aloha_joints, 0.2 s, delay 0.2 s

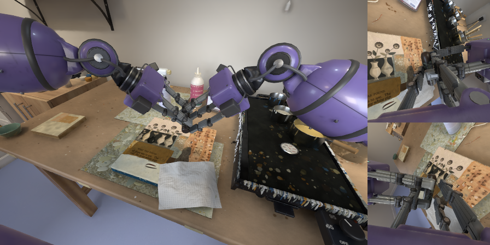R joints 100 51 -44 107 -81 67 52, 548 128 182, -3 73 -68, 36 -63 -69, 43. L joints -26 114 62 121 -57 38 47, 542 147 183, 36 -63 -69, 3 -73 68, 25. Torso joints 352. Camera 207 28 430, 75 26 -61, 33 -95 0
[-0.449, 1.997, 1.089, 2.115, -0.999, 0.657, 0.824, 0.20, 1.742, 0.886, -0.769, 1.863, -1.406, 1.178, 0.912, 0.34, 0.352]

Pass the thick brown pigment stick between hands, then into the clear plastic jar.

[-0.449, 1.997, 1.089, 2.115, -0.999, 0.657, 0.824, 0.15, 1.743, 0.886, -0.769, 1.863, -1.406, 1.178, 0.912, 0.15, 0.352]
